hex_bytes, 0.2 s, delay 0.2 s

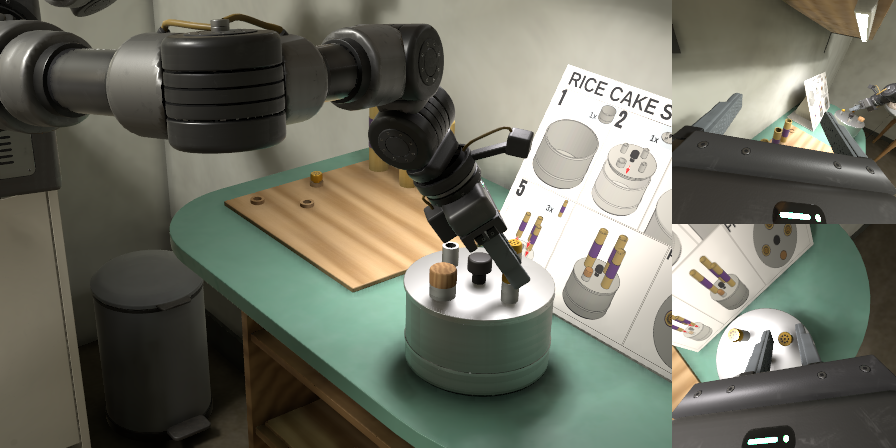R 189 589 1091, 55 83 4, 8 -1 -100, 32. L -71 373 1721, 92 7 -38, -38 3 -92, 110. Camera 734, 0 44 90, 100 1 0

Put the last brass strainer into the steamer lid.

7FD68D73985C818780A2E800800800800800800000
